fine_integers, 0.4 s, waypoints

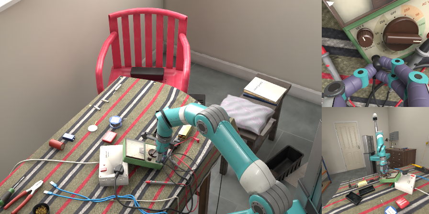R 296 -448 52, 11 -6 -99, -53 -85 0, 0, tips 0 -6 120, 10 11 123, -10 6 121. Camera 571 796 1430, -17 -74 -65, -97 23 -1
29585,-44767,5160,29835,-8571,1857,0,0,-557,11989,967,1066,12288,-967,590,12086

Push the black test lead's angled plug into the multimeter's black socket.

29385,-44872,5460,29927,-8562,3076,0,0,1420,10794,967,-950,11354,-967,-925,11358
